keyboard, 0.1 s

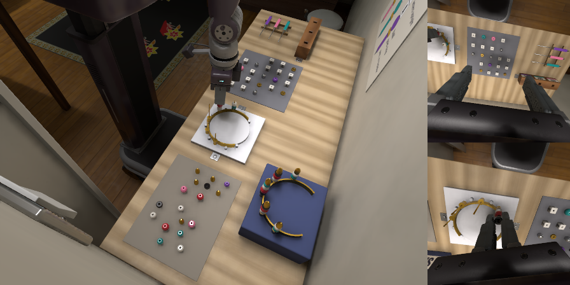R 32 537 496, -1 100 0, 11 0 99, 15. L 157 337 707, 0 100 0, 45 0 90, 94. Base. Camera 1398, 2 84 54, 100 -3 0

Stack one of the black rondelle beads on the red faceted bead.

R> a1 f5 x5
